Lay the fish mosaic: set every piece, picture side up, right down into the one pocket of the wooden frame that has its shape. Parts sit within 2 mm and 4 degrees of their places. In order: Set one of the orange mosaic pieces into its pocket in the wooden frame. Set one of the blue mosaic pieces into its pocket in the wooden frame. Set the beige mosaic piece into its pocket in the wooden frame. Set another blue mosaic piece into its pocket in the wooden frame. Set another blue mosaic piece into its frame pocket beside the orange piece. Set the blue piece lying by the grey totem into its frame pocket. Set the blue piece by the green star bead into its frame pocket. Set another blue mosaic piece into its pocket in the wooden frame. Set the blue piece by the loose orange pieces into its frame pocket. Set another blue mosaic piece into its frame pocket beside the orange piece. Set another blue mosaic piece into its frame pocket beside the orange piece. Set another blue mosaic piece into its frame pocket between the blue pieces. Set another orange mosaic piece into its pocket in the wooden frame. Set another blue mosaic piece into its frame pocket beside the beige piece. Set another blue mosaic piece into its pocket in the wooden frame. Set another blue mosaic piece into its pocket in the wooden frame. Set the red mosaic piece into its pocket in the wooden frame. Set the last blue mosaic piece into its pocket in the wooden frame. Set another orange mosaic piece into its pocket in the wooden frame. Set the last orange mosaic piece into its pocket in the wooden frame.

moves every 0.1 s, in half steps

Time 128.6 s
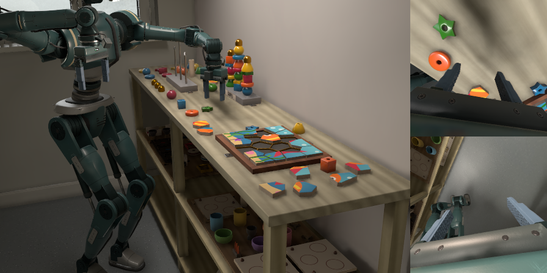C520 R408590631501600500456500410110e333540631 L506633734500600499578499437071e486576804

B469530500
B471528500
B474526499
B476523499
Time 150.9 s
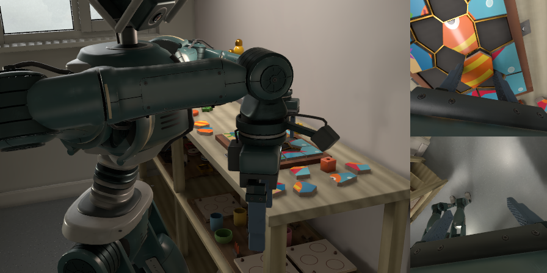C520 R519590399501600500480500402110e445540381 L561640629501600499594499465061e488570643

hold
hold
L501506502
L500512503
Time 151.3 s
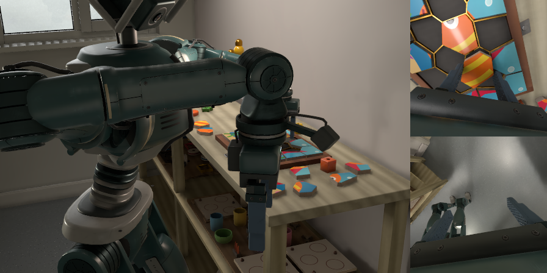C520 R519590399501600500480500402110e445540381 L561640629501600499594499465061e488570643

L498520501
L500524500
L502522499
L500516500
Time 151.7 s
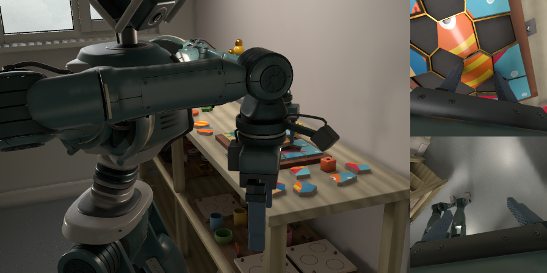C520 R519590399501600500480500402110e445540381 L561645629501600499594499465061e490569642

hold
hold
hold
L500502500500500503510
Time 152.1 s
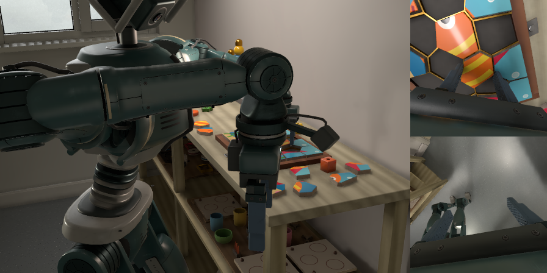C520 R519590399501600500480500402110e445540381 L561646629501600499594499465061e490569642

L500502500500500503508
L500500500500500500500
hold
L500500500
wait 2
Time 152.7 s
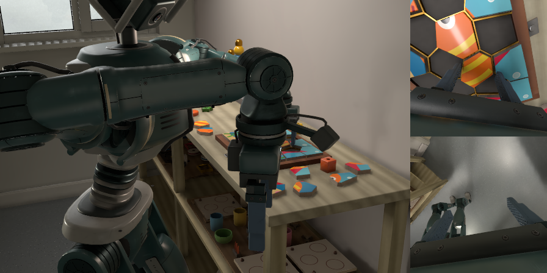C520 R519590399501600500480500402110e445540381 L561646629500600499594499465069e490569642

L500484500500498500505
L499468496500494500500
L494458471502486499500
L487462438500478500500
